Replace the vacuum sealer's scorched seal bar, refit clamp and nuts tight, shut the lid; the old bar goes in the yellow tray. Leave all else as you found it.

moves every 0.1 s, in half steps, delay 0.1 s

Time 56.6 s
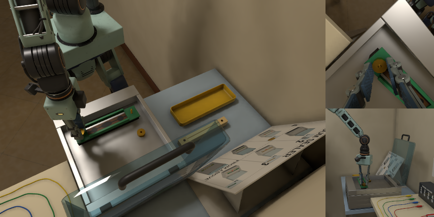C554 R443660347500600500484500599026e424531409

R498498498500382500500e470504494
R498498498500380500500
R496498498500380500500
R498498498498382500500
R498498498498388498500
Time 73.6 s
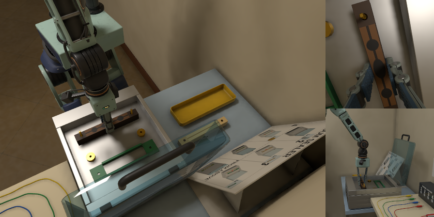C554 R462670358500600500448500586026e430533405

hold
hold
R500476500
R500452500
R500436500
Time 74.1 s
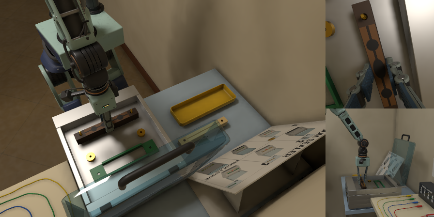C554 R462666358499600500448500586025e429533407

R500434500
R504438500
R508448505
R519466510
R535482517
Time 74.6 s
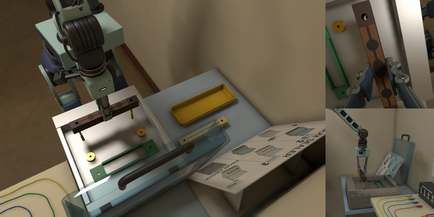C554 R463651359500600500449500586025e428528418

R558494531
R579500543
R590504549
R596506550
R596506552
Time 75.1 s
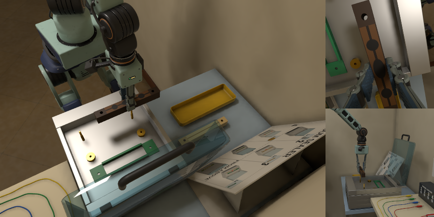C554 R482650369499600500449500586025e433528419

R596504552
R596504552
R596504550
R596504550
R594504550
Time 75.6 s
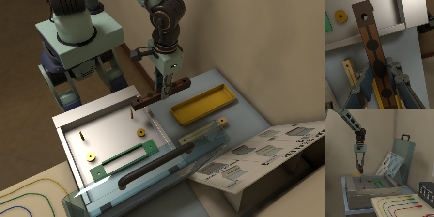C554 R509652382499600500449500586025e444531415

R596504552
R596504552
R592508550
R588516547
R581536543
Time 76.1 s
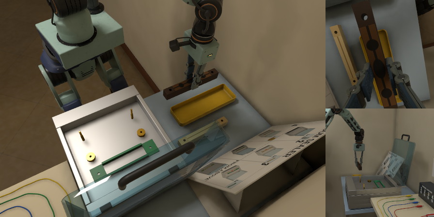C554 R535654396499600500449499586025e460538411

R567556536e563548485
R546574524
R527580514
R512566505
R502544500
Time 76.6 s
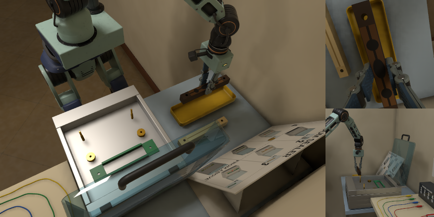C554 R549672403499600500448499586025e476551408

R498520500
hold
R498500500
hold
hold
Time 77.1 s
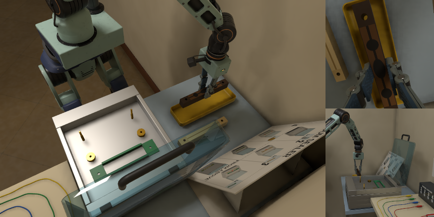C554 R549676403500600500448500586025e479553407

R500498500
R502512498500502500500
R504536494
R504556494
R502562496
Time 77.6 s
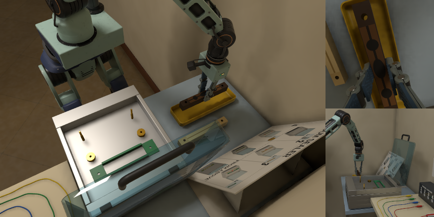C554 R549682402500600500449500586025e480556406

R500556498
R500540500
R500522502
R500510500
R500504500500500500513
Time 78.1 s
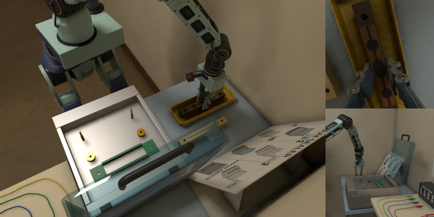C554 R549693402500600500449500586025e486563405

hold
hold
hold
hold
hold
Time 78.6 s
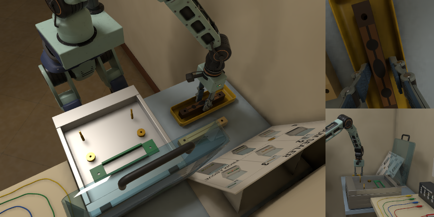C554 R550693402500600500449500586038e486563405

hold
hold
R500476500
R498452498
R498440494
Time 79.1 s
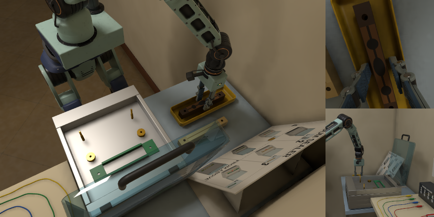C554 R550690402500600500449500586038e485562405

R497444490500500500506
R492454473
R485468457
R481482438
R478492424
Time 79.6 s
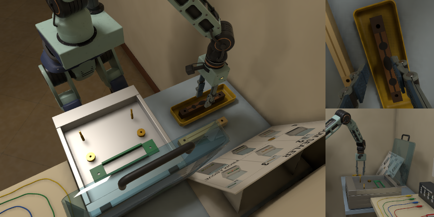C554 R547678394500600500449500586044e478555404

R471496411
R470494405500498500500
R471494409
R475496418
R479498438
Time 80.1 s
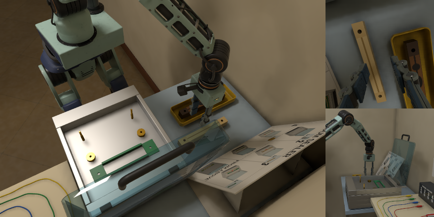C554 R539676371500600500448500586044e471556395

R487496459
R494498479
hold
hold
hold
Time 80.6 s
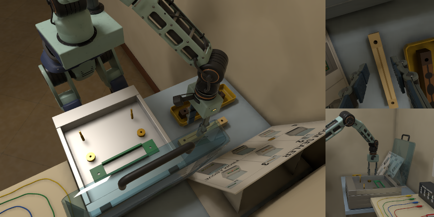C554 R536676363500600500448500586044e468558391

R517516511
R534534521
R544546528
R544544526
R532544521
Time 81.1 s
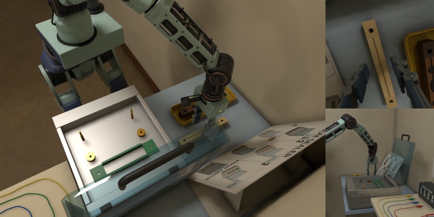C554 R544683367500600500448500586044e474563391

R521542512
R510542505
R502538502500500500491
R500524500
R500510500500500498460
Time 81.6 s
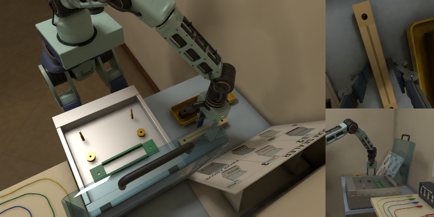C554 R547694370499600500448500586042e481571391

R500502500500500498461
hold
hold
R500472500
R500442500
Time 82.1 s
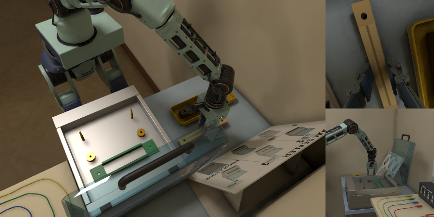C554 R547695370500600500448500586025e481572391

R500412498
R500398500e469454510
R500392500
R494396498
R482404497
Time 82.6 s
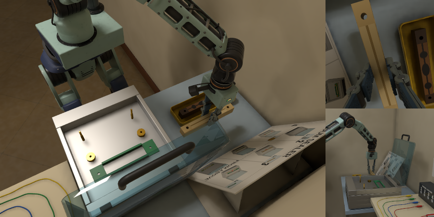C554 R547670369500600500449500586025e474560394

R466414495
R443430491
R425450490
R411472487
R401488486
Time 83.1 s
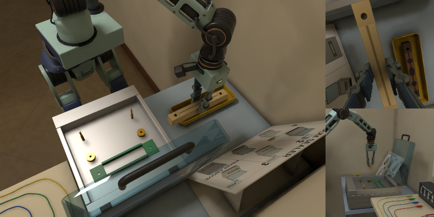C554 R533651368501600500449501586025e461546399

R397496486
R397498486
R395498483
R393498483
R395498485
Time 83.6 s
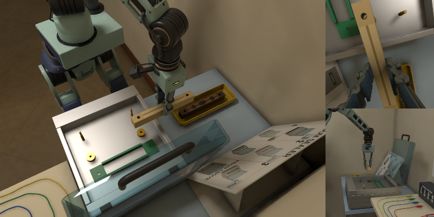C554 R505650364501600500449500586025e443536405

R395498485
R393498485
R397498484
R403498486
R413500487
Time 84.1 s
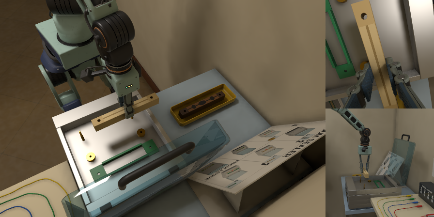C554 R476650360501600500449500586025e431529414

R433504491
R452508492
R472516496
R488524499
R496518500
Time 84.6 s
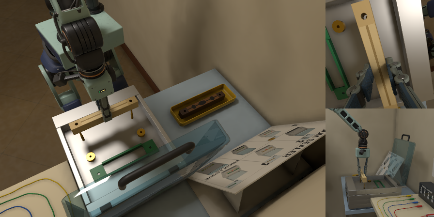C554 R462653358500600500449500586025e426528417

hold
hold
R500504500
R500512500
R500520500
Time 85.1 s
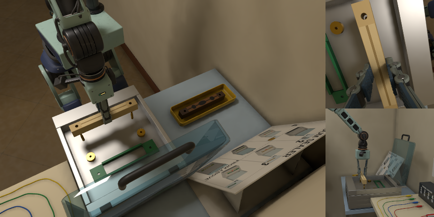C554 R462656358500600500449500586025e426529415

R500524500
R500530500
R500534502
R500534500
R500532500
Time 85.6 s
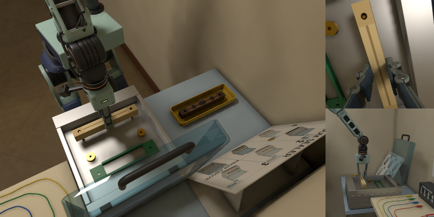C554 R462664358500600501449499586025e427531410

R500526500
R500520500
hold
R500502500
hold
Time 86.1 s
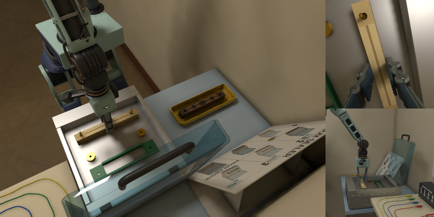C554 R462670358500600500449500586025e428533405

hold
R500500500500500500515
hold
R500498500
hold
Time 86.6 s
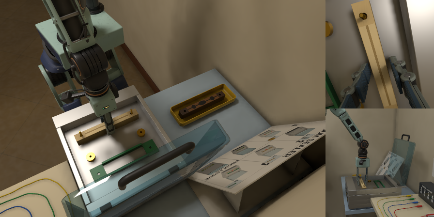C554 R462670358500600500449500586040e428534405

R500486500
R500462500
R500446498500502500526
R503446492
R506460476500500500500
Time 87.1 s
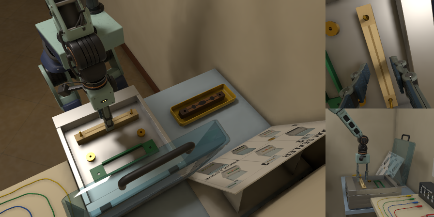C554 R462661358500600500449500586046e427531410

R509476459
R515488435
R521494411
R522496399e500542426
R522496399
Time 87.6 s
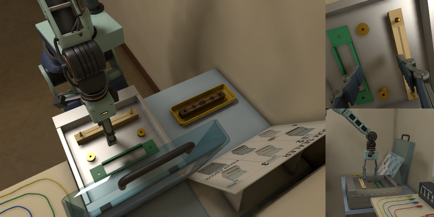C554 R466656341500600500449499586066e427534404

R519496415
R515496441
R509498467
R503498486
hold
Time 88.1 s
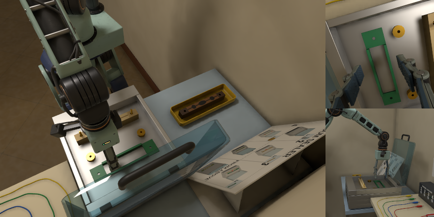C554 R469655324499600501449499586066e429543390

R500500500
hold
R509512507
R527532518
R540550525
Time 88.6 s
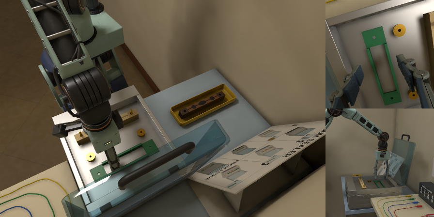C554 R471657325500600500449500586066e429544390

R542554525
R530552521
R515546511
R506534502500498498492
R502518500
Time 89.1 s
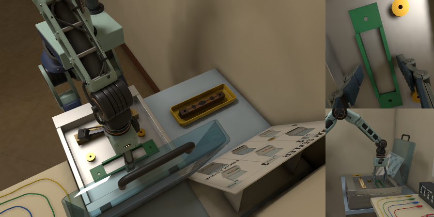C554 R479670330499600500449500586066e435548386

R500506500500500500460
R500502500500500500460
R500500500500500500460
R500500500500500500490
R500500500500500500490
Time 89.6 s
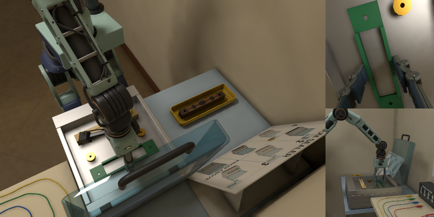C554 R479672330500600500448500586049e435549385

R500500500500500500490
hold
hold
hold
R500474500
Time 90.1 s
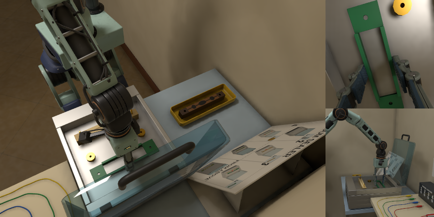C554 R479672330500600500448500586049e435549385

R500448500
R498434504
R493436509
R486446523
R477460538
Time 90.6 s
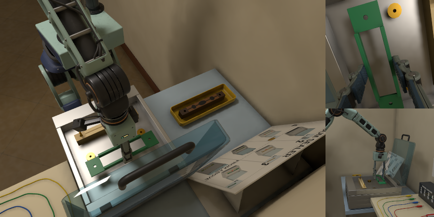C554 R478658331500600500448500586049e433543391

R465478555
R458492567
R454498575
R451500578
R460500567
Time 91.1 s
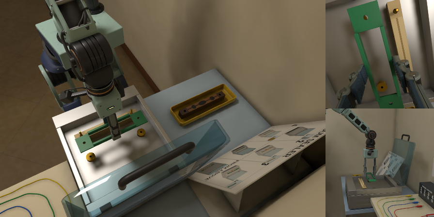C554 R468654348500600500448500586049e428533406

R470504550
R482512529
R491518515
R498512506
hold
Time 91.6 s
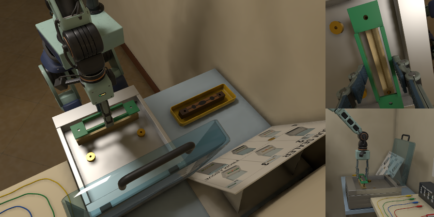C554 R462657358500600500448500586049e426529414

R500500500
hold
hold
R500508498
R498516498
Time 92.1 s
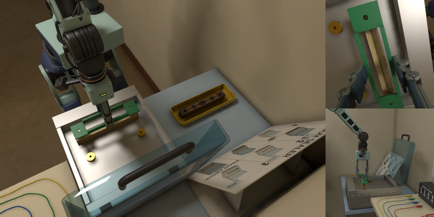C554 R462657358500600500448500586049e426529414

R498522498
R500524500498502500500
R500524500
R500520500
R500512500
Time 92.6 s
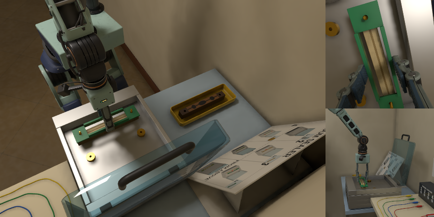C554 R462663358500600500449500586049e427531410

hold
hold
R500500500500500500513
hold
hold
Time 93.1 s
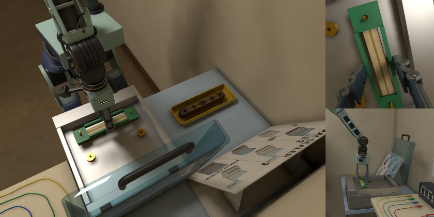C554 R462664358500600500449500586055e427531409

hold
R500496500
R500480500
R500462500500498500480
R497460492500490500500
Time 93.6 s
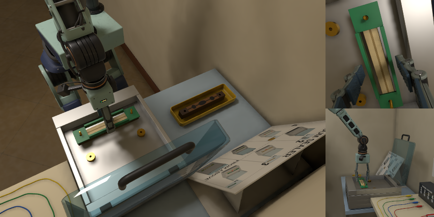C554 R462661358500600500449500586062e427531410

R493472483500480500500
R489486467502462500500
R484494451500444500500
R479500436500424500500
R474500426500410500500
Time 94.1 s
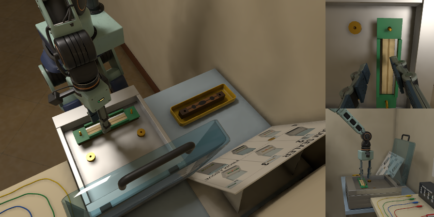C554 R459656350500600500423500563042e424531410

R474500424500408498500
R476500430498418498500
R482500448498436500500e469526463
R489500467498458500500
R495500484498480500500
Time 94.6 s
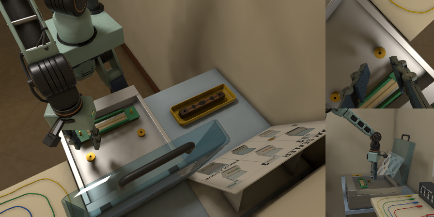C554 R453656333500600501400500496042e415539397

hold
hold
R500520500
R498540500
R500550500
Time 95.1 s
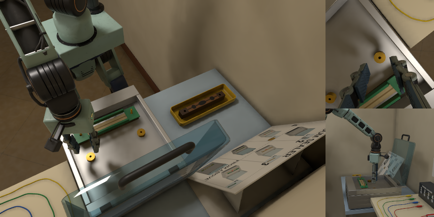C554 R452659331500600500400500491042e414540395

R500546500
R500540498
R500532498500500500493
R498520500
R500508500498500500460
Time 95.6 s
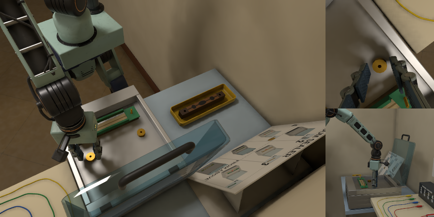C554 R452669331500600500400500491036e414545389

hold
hold
hold
R500476502
R500450502
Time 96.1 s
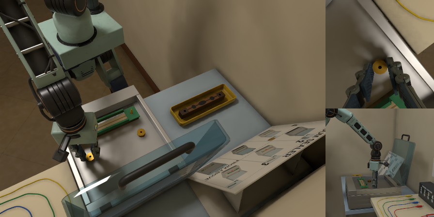C554 R452670331500600500400500491027e414545389

R498436500
R498440504
R493452513
R484466527
R475484542
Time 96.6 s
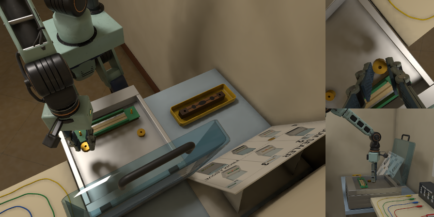C554 R451655333500600499400500491026e413539397

R470494552502500500500
R470498552
R474502544
R481510531
R491514515
